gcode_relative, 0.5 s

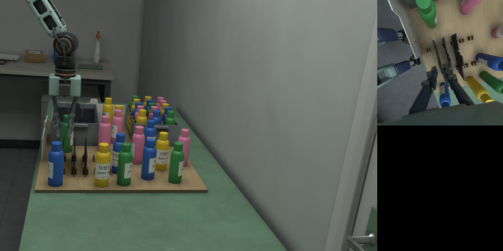R 391 -92 138, 1 0 -100, 100 1 1, 20. Base. Camera 425 -1547 609, 24 93 -28, 97 -22 11

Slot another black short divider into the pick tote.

G91 G1 X-0.2 Y-0.1 Z-23.0 A0.0 B0.4 C0.0 S20.0
